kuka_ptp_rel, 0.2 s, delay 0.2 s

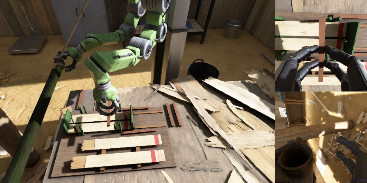R joints -29 -13 37 79 133 59 19, 611 -14 818, 87 4 -50, -50 -2 -87, 73, tips 18 -47 146, 18 42 146, -18 42 146, -18 -44 146. L joints 43 -6 77 41 117 151 62, 393 489 855, -2 -2 -100, -98 22 2, 7, tips 18 12 146, 18 -11 146, -18 -11 146, -18 12 146. Torso joints 620. Base. Camera 413 994 1438, -21 -69 -69, -95 30 0

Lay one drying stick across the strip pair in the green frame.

R: PTP_REL {A1 -0.02, A2 -0.01, A3 -0.09, A4 -0.02, A5 -0.04, A6 -0.12, A7 0.14}
R: GRIP(72.3)
L: PTP_REL {A1 -4.24, A2 7.59, A3 -8.95, A4 -0.14, A5 2.43, A6 -3.25, A7 6.73}
L: GRIP(0.0)
SET_torso({t1 0.9})
